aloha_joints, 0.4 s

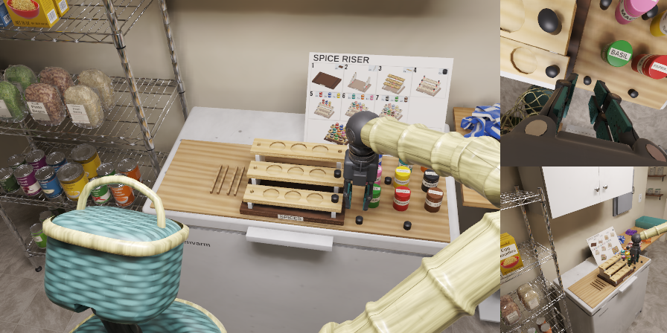R joints 156 48 19 115 -57 -67 40, 633 -374 102, -1 1 -100, -12 -99 -1, 31. Torso joints 495. Camera -277 -271 1077, 72 14 -68, 11 -99 -8
[2.726, 0.837, 0.340, 2.003, -0.997, -1.165, 0.707, 0.28, 0.495]

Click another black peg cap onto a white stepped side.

[2.696, 0.854, 0.305, 2.025, -1.049, -1.112, 0.718, 0.28, 0.495]
